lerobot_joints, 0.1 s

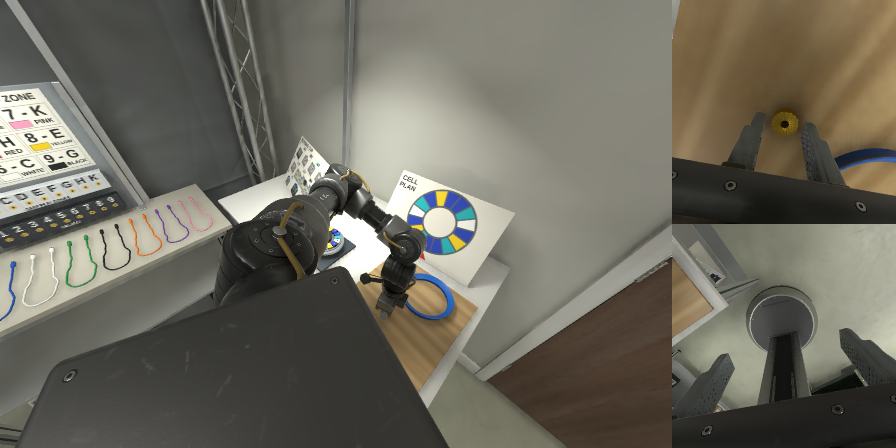R joints 117 11 -89 143 -72 20 -134, 304 -89 332, 0 0 -100, 0 -100 0, 110. L joints 66 55 -99 116 -70 -25 91, 375 346 33, 0 0 -100, 84 54 0, 38. Torso joints 855. Base. Head 67 41. Camera 83 77 719, 29 69 -66, 92 -39 0
{"right_j1.pos": 116.5, "right_j2.pos": 10.6, "right_j3.pos": -88.7, "right_j4.pos": 143.3, "right_j5.pos": -71.9, "right_j6.pos": 20.1, "right_j7.pos": -133.6, "right_grip.pos": 100, "left_j1.pos": 66.2, "left_j2.pos": 54.6, "left_j3.pos": -98.8, "left_j4.pos": 116.2, "left_j5.pos": -69.8, "left_j6.pos": -24.6, "left_j7.pos": 91.2, "left_grip.pos": 35, "t1.pos": 855.4, "forward.pos": 0.0, "left.pos": 0.0, "turn_left.pos": 0.0, "pan.pos": 67.0, "tilt.pos": 41.1}

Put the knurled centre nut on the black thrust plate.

{"right_j1.pos": 116.5, "right_j2.pos": 10.7, "right_j3.pos": -88.7, "right_j4.pos": 143.4, "right_j5.pos": -71.9, "right_j6.pos": 20.1, "right_j7.pos": -133.6, "right_grip.pos": 100, "left_j1.pos": 65.1, "left_j2.pos": 54.2, "left_j3.pos": -98.9, "left_j4.pos": 114.8, "left_j5.pos": -68.7, "left_j6.pos": -25.2, "left_j7.pos": 89.9, "left_grip.pos": 18, "t1.pos": 855.4, "forward.pos": 0.0, "left.pos": 0.0, "turn_left.pos": 0.0, "pan.pos": 67.1, "tilt.pos": 41.1}
